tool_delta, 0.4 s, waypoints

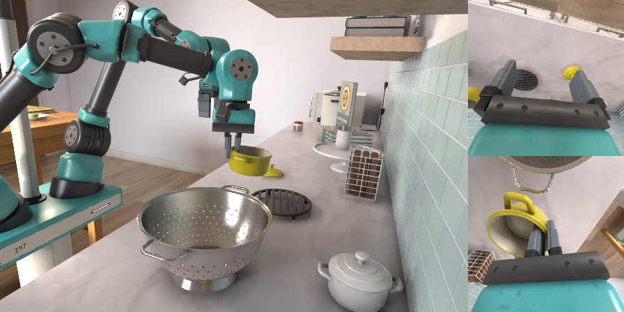R 5 189 690, -1 100 -9, -100 0 5, 9. L -65 138 996, 0 100 0, 39 0 92, 94. Camera 377, 1 28 96, 100 -5 0

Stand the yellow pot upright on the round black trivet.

R388424571501500500492 L500500500
